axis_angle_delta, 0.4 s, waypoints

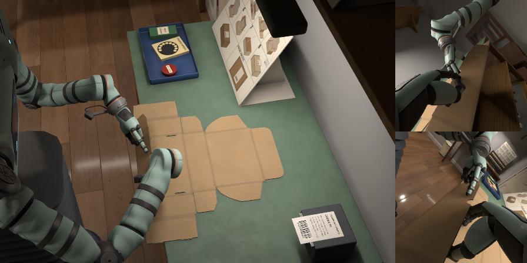R 463 -43 814, 0 0 -100, 4 100 0, 53, tips 11 6 104, 18 72 105, 3 72 105. L 411 79 824, 22 -31 -93, -54 75 -38, 0, tips 27 -65 80, 25 -97 100, 5 -34 54. Base. Camera 399 -1007 2095, 12 65 -75, 98 -19 -1

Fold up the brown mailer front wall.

right position: -0.1 -0.1 -0.7; rotation: -0.21 0.86 -0.46 0.3; gripper: 5.5; thumb: 0.5 -0.1 0.1; index: 0.0 0.0 0.0; middle: 0.1 0.2 0.2
left position: -0.5 0.4 0.2; rotation: 0.33 -0.01 -0.95 1.6; thumb: 0.0 0.0 -0.1; index: -0.5 0.3 0.2; middle: 0.0 0.0 0.0
base: 0.0 0.0 0.0
